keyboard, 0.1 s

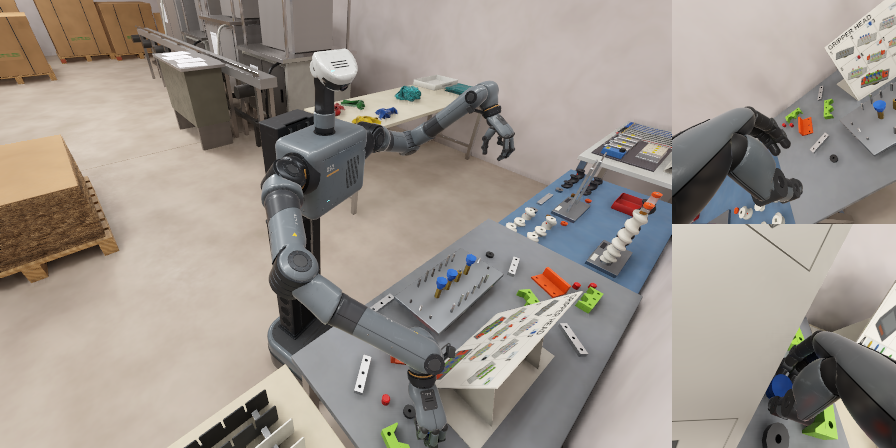R 245 863 310, 0 100 0, 17 0 -99, 25, tips 17 25 124, 25 67 125, 6 66 125, -13 40 66. L 598 491 1088, 0 100 0, -66 0 75, 44, tips 17 -17 124, 26 -77 125, 6 -77 125, -13 -40 67. Base. Camera 898, 1 61 79, 100 -2 0

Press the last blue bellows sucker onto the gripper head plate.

R> r3 x17 thumb 1 9 -3 index -1 -4 -1 middle 0 -4 -2 ring 0 0 -1
